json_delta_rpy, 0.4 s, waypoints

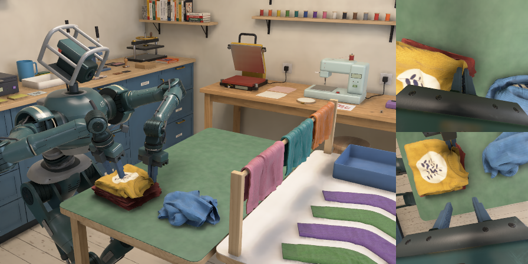R 432 -197 945, 0 31 -95, 100 -1 0, 47. L 434 -3 843, -7 -1 -100, 100 0 -7, 4. Base. Camera 1351 -1102 1534, -51 79 -33, 84 54 0

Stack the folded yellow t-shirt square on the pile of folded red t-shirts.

{"right": {"position": {"x": 0.2, "y": 0.0, "z": -0.1}}, "left": {"position": {"x": 11.7, "y": 4.2, "z": 8.9}, "rotation": {"roll": 0.2, "pitch": 8.0, "yaw": 0.5}, "grip": 0.00}}
